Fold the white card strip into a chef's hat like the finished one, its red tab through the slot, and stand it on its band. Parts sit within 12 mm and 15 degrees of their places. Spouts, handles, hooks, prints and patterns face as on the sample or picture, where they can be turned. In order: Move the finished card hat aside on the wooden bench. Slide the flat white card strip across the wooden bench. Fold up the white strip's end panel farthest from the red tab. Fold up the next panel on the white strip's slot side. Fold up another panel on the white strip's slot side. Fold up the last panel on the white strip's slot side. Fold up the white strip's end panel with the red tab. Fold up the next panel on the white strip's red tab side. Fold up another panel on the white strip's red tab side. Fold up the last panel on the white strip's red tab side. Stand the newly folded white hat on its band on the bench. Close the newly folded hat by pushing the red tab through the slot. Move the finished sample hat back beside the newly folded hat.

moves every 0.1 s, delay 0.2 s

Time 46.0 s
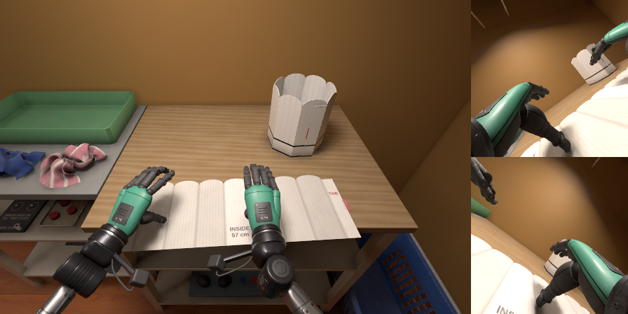C542 R508614345495561579496421561096t508491623i521606624m504607625r487607622l472605602e569607229 L455613342531559575478581446096t522515622i521394624m504394625r487393622l472396602e406597215 E500536

R497505499t511488496
Rt512488496 Lt492505497
Rt513488496 Lt493505497
Rt513488496 Lt493504498
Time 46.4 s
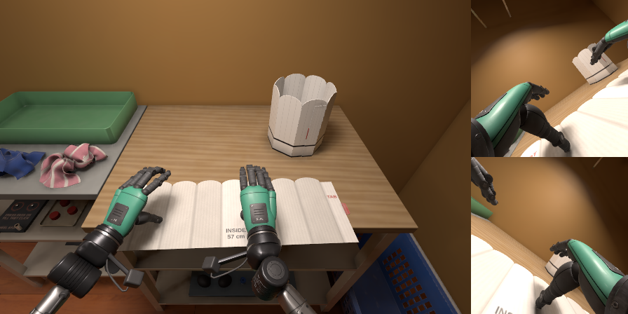C542 R506614344495561579496421561096t509489623i521606624m504607625r487607622l472605602e568607229 L453613342531559575479581445096t520515622i521394624m504394625r487393622l472396602e405596214 E500536

Rt513488496 Lt493503498
Rt513488496 Lt494503498
R497499500 L498496501t494502498
R497484501 L498482501t496502498
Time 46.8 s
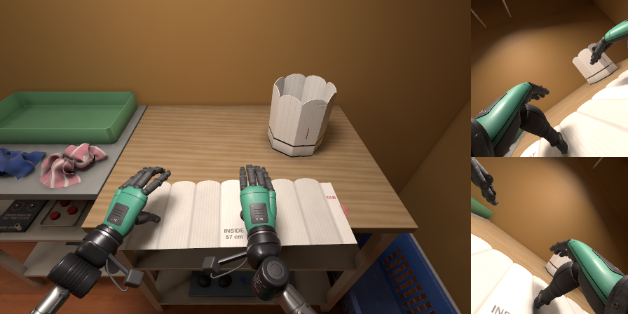C542 R506614344495561579495421561096t512488623i521606624m504607625r487607622l472605602e568607229 L452613342531559575479581445096t516515621i521394624m504394625r487393622l472396602e405596214 E500536

R495476492500499501500t508490496 L494475493t500499501
R492483473500498500500t497503501 L484484476500501501500t504496503
R487495457499496500500t492509503 L476496462500502500500t505496503
R484499453499495500500t492509503 L473501457
